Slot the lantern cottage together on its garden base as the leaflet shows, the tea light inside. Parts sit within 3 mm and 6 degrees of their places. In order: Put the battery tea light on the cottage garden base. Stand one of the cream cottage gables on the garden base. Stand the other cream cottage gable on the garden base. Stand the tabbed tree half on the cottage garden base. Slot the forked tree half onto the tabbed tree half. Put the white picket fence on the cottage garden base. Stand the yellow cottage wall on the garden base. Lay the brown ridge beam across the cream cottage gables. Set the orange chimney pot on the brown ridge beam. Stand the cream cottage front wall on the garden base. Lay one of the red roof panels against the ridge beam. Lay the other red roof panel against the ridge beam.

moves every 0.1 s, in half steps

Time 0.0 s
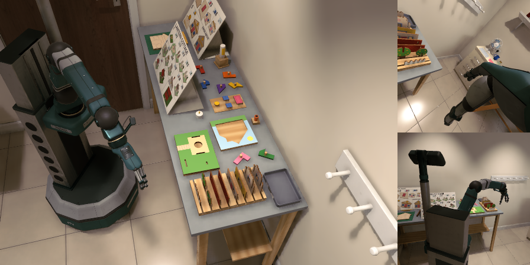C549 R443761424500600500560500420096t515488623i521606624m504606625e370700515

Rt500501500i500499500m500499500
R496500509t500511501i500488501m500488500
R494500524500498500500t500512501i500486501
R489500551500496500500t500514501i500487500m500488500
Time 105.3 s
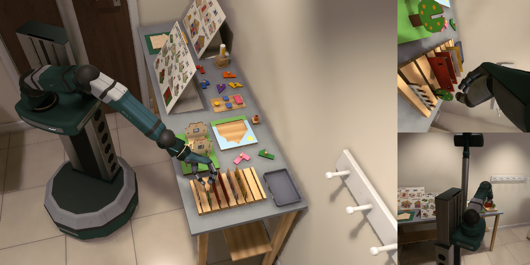C549 R508791435523574436596491525005t516538622i520558624m504560624e399706490

R509518487480486508500t500506499i500497500m500498500
R507514489483488507500t499494502i501504501m500502501
R506510492487492504500i501502501m500501501
R503506495490494503500
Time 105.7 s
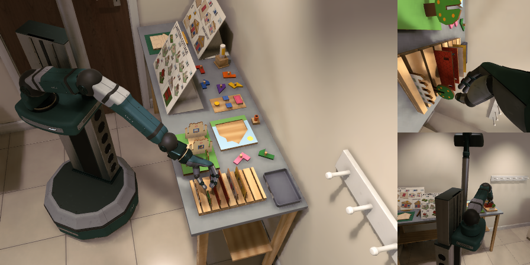C549 R509794432525567430594499533012t515534624i521561625m504561625e401710489

R501506498494496502500t500498501
hold
hold
hold
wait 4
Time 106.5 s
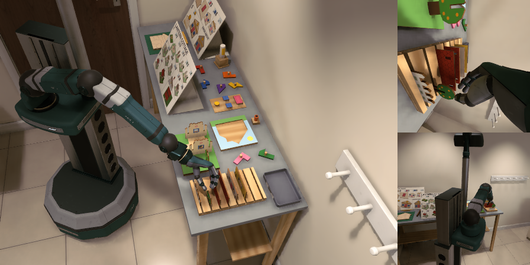C549 R509794432526566429594500534013t515533625i522561625m504561626e401711489

R499514498
R499530498499500502500
R499542498
R498544501500500500500
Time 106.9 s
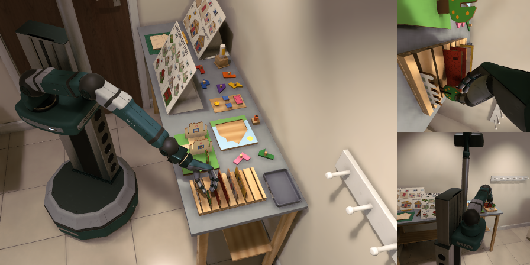C549 R509801432525566429594501534013t515533625i522561625m504561626e402715488

R498534501
R500522500
R500508500
hold
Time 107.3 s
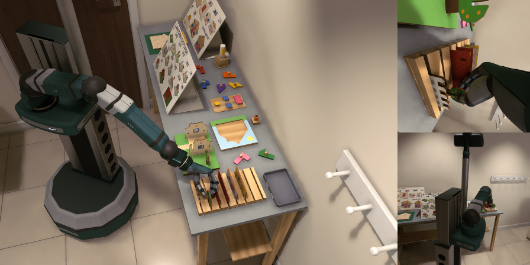C549 R509805432525566429594500534013t515533625i522561625m504561626e403718488

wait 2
Rt500506500i500495500m500494500
R500500500
Rt500506500i500494500m500494500
Rt500506500i500494500m500494500
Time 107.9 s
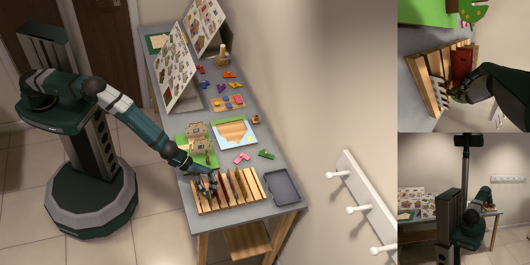C549 R509805432525566429594500534003t515538625i522556626m504556626e403718488

Rt500502499i499498499m500499499
Rt502515494i499491496m500496497
Rt503528487i498484492m501492495
Rt505535481i498478488m501488493
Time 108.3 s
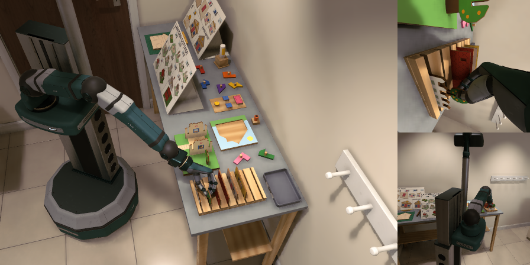C549 R509805432525566429594500534000t515540624i521554625m504554625e403718488

R500492500
R498478501t505533482i499477488
R498462501m500488494
R498448501
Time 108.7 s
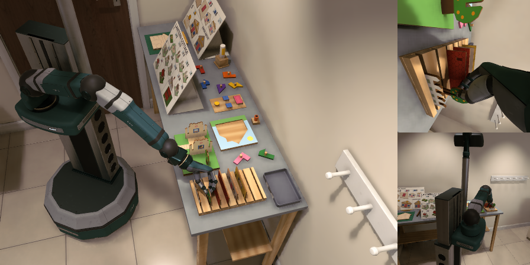C549 R509801432526566429594500534000t515541624i521554625m505554625e402715488

R494434502
R487416506
R466416519
R439434533
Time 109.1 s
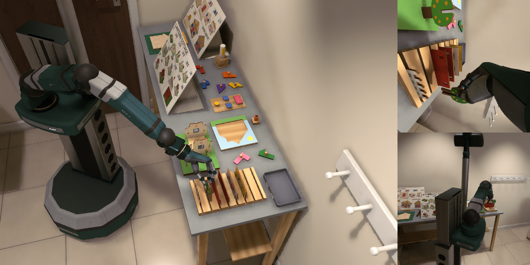C549 R506785434526566429594500534000t515541624i521554625m504554625e397703491

R427460541
R434476537
R449488526501500502500
R467494516
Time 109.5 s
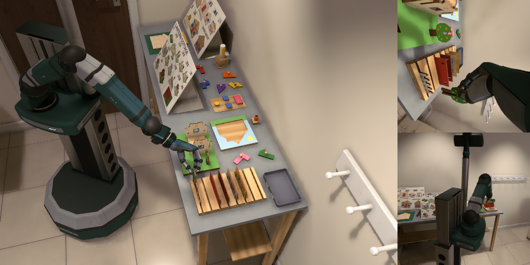C549 R493779441526566430594500535000t515541624i521554625m504554625e389688495

R482496510
R493498504500500500500
hold
R499500498
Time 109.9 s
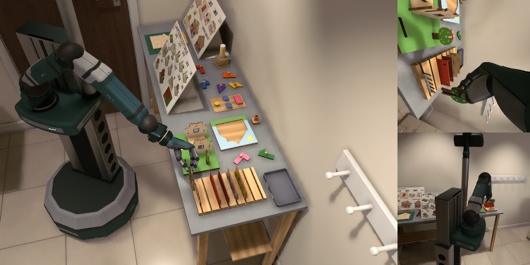C549 R491779443526566430594500535000t515541624i521554625m504554625e388686496

hold
hold
Rt506532483
hold
hold
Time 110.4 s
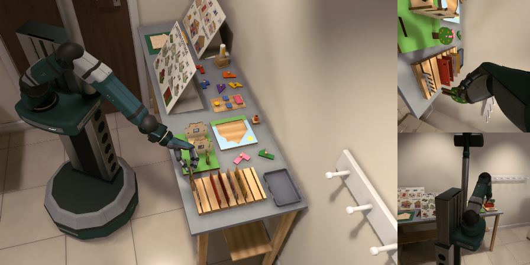C549 R491779442526566430594500535000t516541624i521554625m504554625e388686496

Rt505532483
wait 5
B501500501
B505500504
B510500509
B515500514
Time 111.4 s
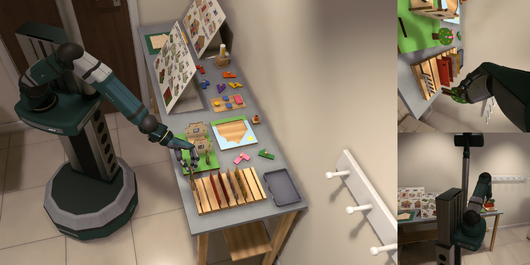C549 R491779443527566430593500536000t516541624i521554625m504554625e387686494

B521500518
B526501523
R500500500 B531501528
B536501531
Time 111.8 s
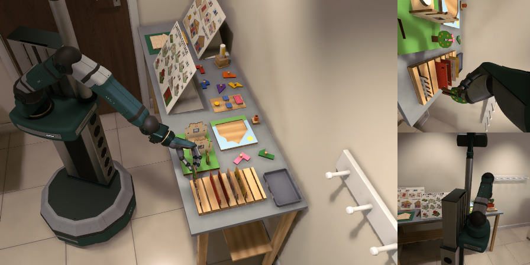C549 R494779444532566432590500543000t516541624i521554625m504554625e387687489

B541501535
B546501541
R500500502 B550502546
B554502550
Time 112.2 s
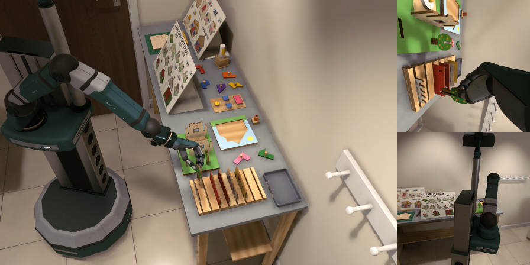C549 R498779445539566436585500553000t516541624i521554625m504554625e387687477

B558503553
B561503556
B564503559
B567504561
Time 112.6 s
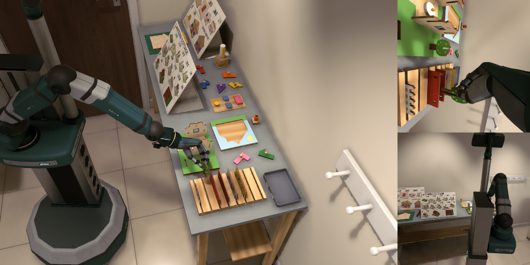C549 R504779449549566443575500566000t516541624i521554625m504554625e389687462

B570504565
R500500502 B572504566
B574505567
B576505569
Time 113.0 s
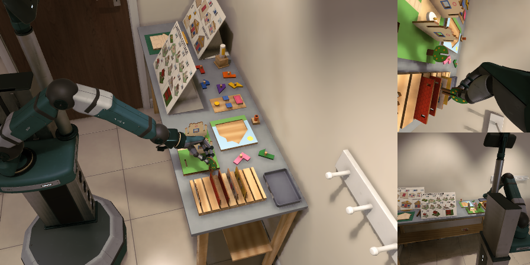C549 R510779455559566454561500579000t516541624i521554625m504554625e394687446

B577505569
B577505569
B578505571
B578506571
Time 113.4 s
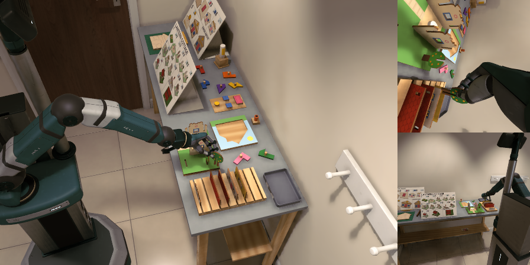C549 R514779461567566467544500590000t516541624i521554625m504554625e403687428

B578506571
B577505569
B576505567
B574505567
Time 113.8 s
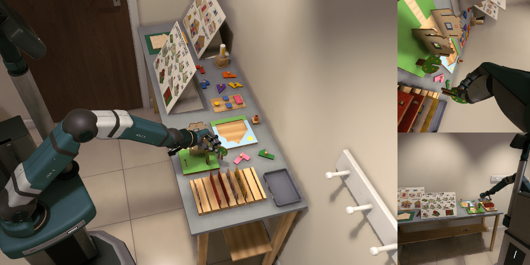C549 R518779468573566482525500597000t516541624i521554625m504554625e416687414

B572505566
B570505563
B568505561
B565504557
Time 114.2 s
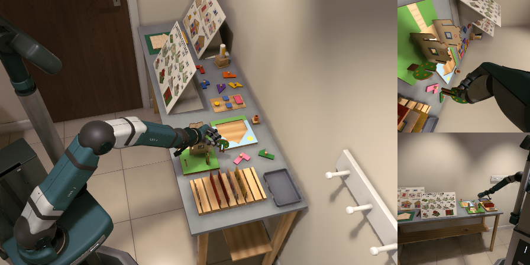C549 R520779476575566496505500600000t516541624i521554625m504554625e430687403

R500500500 B561504554
B558504551
B554503547
B550503541
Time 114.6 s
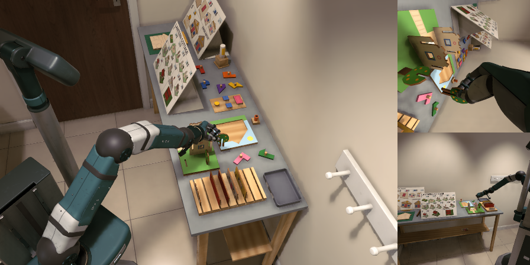C549 R520779483575566508489500599000t516541624i521554625m504554625e443687396

B545502537
R498498501 B541502534
B536501529
B532501525
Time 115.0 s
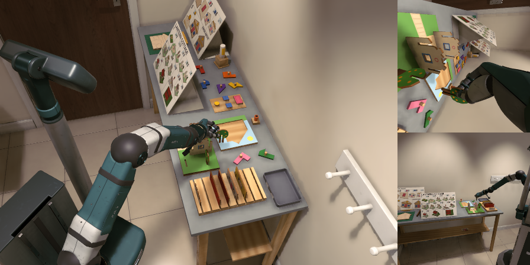C549 R519779487573566516478500598000t516541624i521554625m504554625e452686393

R500500500 B527501520
B521501516
R501500497 B515500510
B510500507
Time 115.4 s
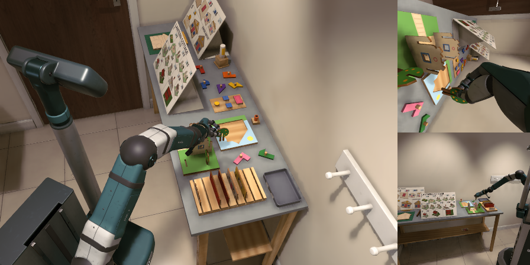C549 R520779489572566520473500596000t516541624i521554625m504554625e458686391

B505500504
hold
hold
hold
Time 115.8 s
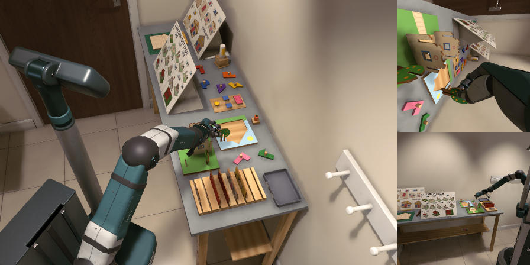C549 R521779488572566520473500596000t516541624i521554625m504554625e459686390

R500500500
hold
hold
hold
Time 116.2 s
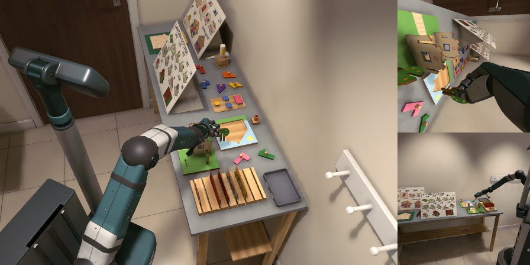C549 R521779489572566520473500596000t516541624i521554625m504554625e459687390

hold
R491498493
R480496482
R465492471500498500500
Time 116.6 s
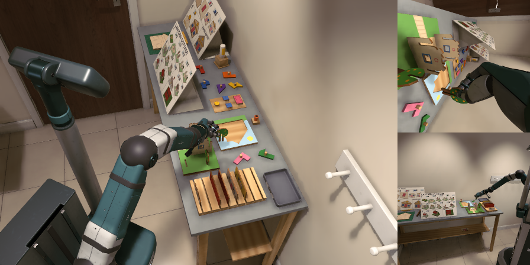C549 R519778487572566521472500596000t516541624i521554625m504554625e458685389

R454490460500498500500
R448490454503496501500
R447494452
R458506463501498502500
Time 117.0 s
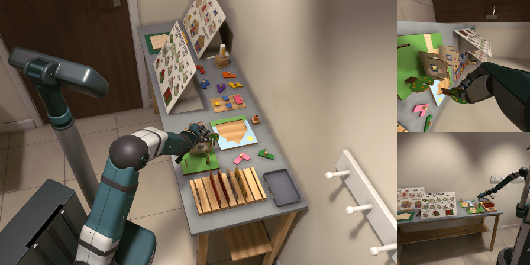C549 R508777479571566523470499595000t516541624i521554625m504554625e453678384

R471516475
R487520488500498500500
R496518495
hold
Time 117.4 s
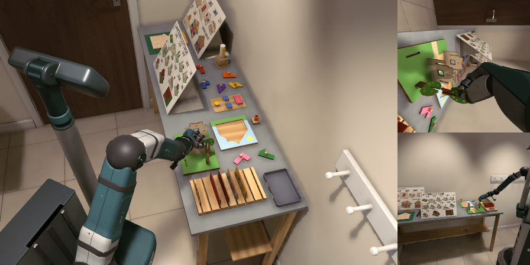C549 R504780475571566524469498595000t516541624i521554625m504554625e452677383

hold
hold
R500500500
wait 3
R500500500
R500502500
R500506500
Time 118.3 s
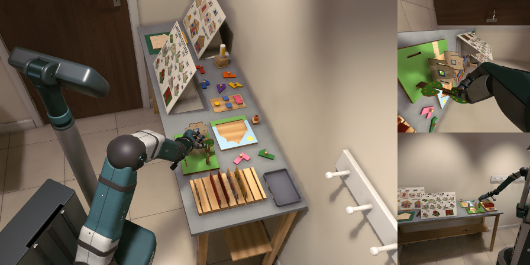C549 R504781476571566524469498595000t516541624i521554625m504554625e453677384

R500506500
R500506500
R499508498
R499508498
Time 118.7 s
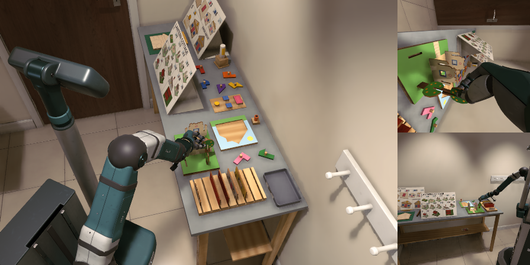C549 R504782476571566524469498595000t516541624i521554625m504554625e453678384

R502508499
R502508499
R500510500
R500510500
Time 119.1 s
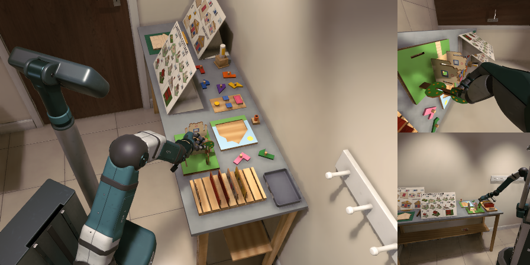C549 R505784475571566524469498595000t516541624i521554625m504554625e453679385

R500510500
R499510498
R499510498
R500510500
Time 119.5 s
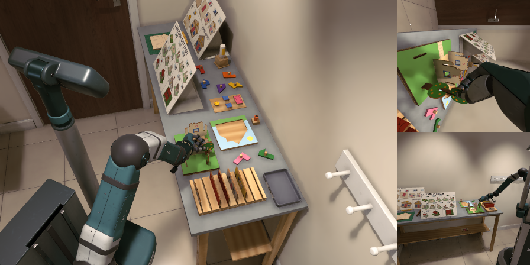C549 R504786475571566524469498595000t516541624i521554625m504554625e454680387

R500510500
R500508500
hold
hold
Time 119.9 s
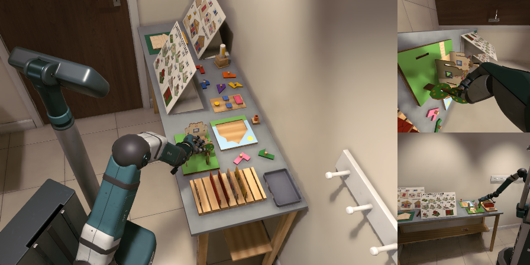C549 R504788475571566524469498595000t516541624i521554625m504554625e454681387

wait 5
R499502498
hold
R499504498
R500506500498500501500
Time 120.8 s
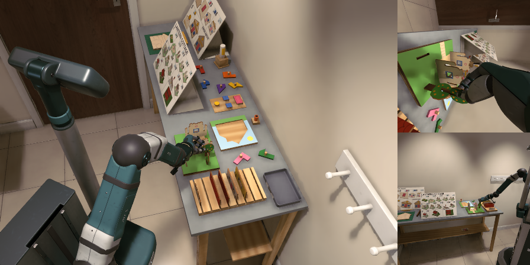C549 R504789475571566524469498595000t516541624i521554625m504554625e454681388

R500508500
R500508500
R500506500
R500508500
